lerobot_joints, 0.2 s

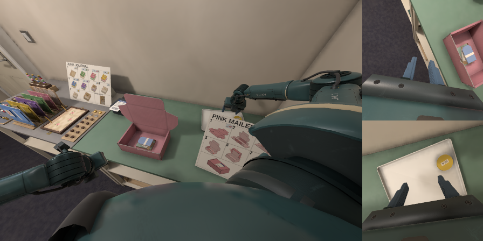R joints 74 82 -106 78 -106 44 56, 416 -632 109, 26 -27 -93, -74 -67 -1, 74. L joints 79 38 -105 120 -138 79 97, 442 128 168, 48 5 -87, 9 -100 -1, 30. Torso joints 505. Base. Head -33 46. Camera 97 -44 633, 58 -38 -72, -55 -84 0
{"right_j1.pos": 74.5, "right_j2.pos": 81.9, "right_j3.pos": -106.3, "right_j4.pos": 77.8, "right_j5.pos": -105.6, "right_j6.pos": 43.7, "right_j7.pos": 56.0, "right_grip.pos": 67, "left_j1.pos": 79.3, "left_j2.pos": 38.0, "left_j3.pos": -104.7, "left_j4.pos": 120.3, "left_j5.pos": -138.1, "left_j6.pos": 79.0, "left_j7.pos": 97.4, "left_grip.pos": 28, "t1.pos": 504.6, "forward.pos": 0.0, "left.pos": 0.0, "turn_left.pos": 0.0, "pan.pos": -33.1, "tilt.pos": 46.1}

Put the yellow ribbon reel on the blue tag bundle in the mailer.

{"right_j1.pos": 69.3, "right_j2.pos": 80.9, "right_j3.pos": -106.9, "right_j4.pos": 67.4, "right_j5.pos": -94.9, "right_j6.pos": 36.5, "right_j7.pos": 43.6, "right_grip.pos": 67, "left_j1.pos": 79.3, "left_j2.pos": 37.9, "left_j3.pos": -104.7, "left_j4.pos": 120.2, "left_j5.pos": -138.0, "left_j6.pos": 79.1, "left_j7.pos": 97.4, "left_grip.pos": 28, "t1.pos": 504.6, "forward.pos": 0.0, "left.pos": -0.1, "turn_left.pos": 0.0, "pan.pos": -33.0, "tilt.pos": 46.1}
